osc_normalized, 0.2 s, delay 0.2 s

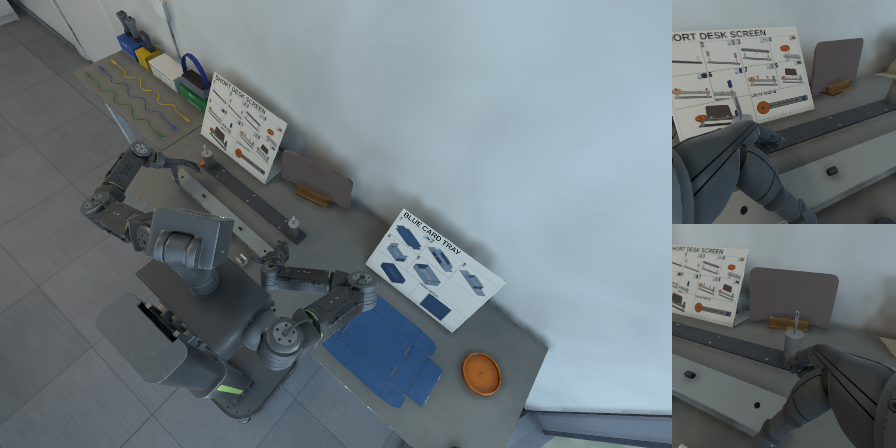R 319 88 87, 1 57 -82, 100 -2 0, 81, tips 13 -10 103, 18 88 104, 4 88 105, -11 89 103, -23 87 86. L 332 558 87, -2 -58 -82, -100 3 1, 81, tips 13 10 103, 18 -88 105, 3 -88 105, -11 -89 102, -23 -87 86. Base. Camera -2 -312 1251, 43 22 -87, 62 -77 12

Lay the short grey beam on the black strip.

[0.002, 0.061, -0.079, 0.000, 0.000, 0.000, -0.82, 0.000, 0.043, 0.007, 0.000, -0.049, 0.006, 0.000, -0.026, 0.000, 0.000, -0.026, 0.000, 0.000, -0.019, 0.013, -0.003, -0.059, -0.081, 0.000, 0.000, 0.000, -0.76, 0.000, -0.063, 0.006, 0.000, 0.036, 0.008, 0.000, 0.031, 0.000, 0.000, 0.032, 0.000, 0.000, 0.020, 0.013, 0.000, 0.000, 0.000]
